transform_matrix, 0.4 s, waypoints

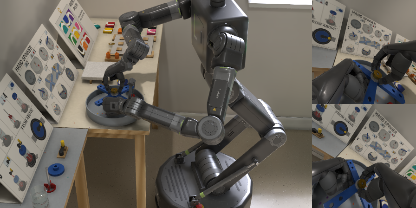R 455 52 109, 0 0 -100, 95 -33 0, 27, tips 15 25 124, 25 68 126, 6 67 125, -10 41 57, -22 42 51. L 465 85 73, -15 -85 -50, -98 18 0, 0, tips 21 -44 80, 19 -39 121, 6 -43 74, -10 -41 66, -22 -39 60. Base. Camera 571 1677 1162, -15 -81 -57, -98 18 0
right matrix: 0.327 0.945 0.000 0.455 0.945 -0.327 -0.001 0.052 -0.001 0.000 -1.000 0.109; gripper: 0.027; thumb: 0.015 0.025 0.124; index: 0.025 0.068 0.126; middle: 0.006 0.067 0.125; ring: -0.010 0.041 0.057; little: -0.022 0.042 0.051
left matrix: -0.090 -0.984 -0.153 0.465 -0.495 0.177 -0.851 0.085 0.864 -0.001 -0.503 0.073; gripper: 0.000; thumb: 0.021 -0.044 0.080; index: 0.019 -0.039 0.121; middle: 0.006 -0.043 0.074; ring: -0.010 -0.041 0.066; little: -0.022 -0.039 0.060
base: 0.000 0.000 0.000

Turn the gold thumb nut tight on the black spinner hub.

right matrix: 0.316 0.949 -0.002 0.455 0.949 -0.316 -0.004 0.052 -0.005 -0.001 -1.000 0.109; gripper: 0.034; thumb: 0.015 0.023 0.124; index: 0.024 0.072 0.126; middle: 0.006 0.071 0.125; ring: -0.010 0.040 0.062; little: -0.022 0.039 0.057
left matrix: -0.089 -0.984 -0.153 0.464 -0.494 0.177 -0.851 0.083 0.865 -0.001 -0.502 0.073; index: 0.018 -0.043 0.122; middle: 0.006 -0.044 0.074; ring: -0.010 -0.040 0.067
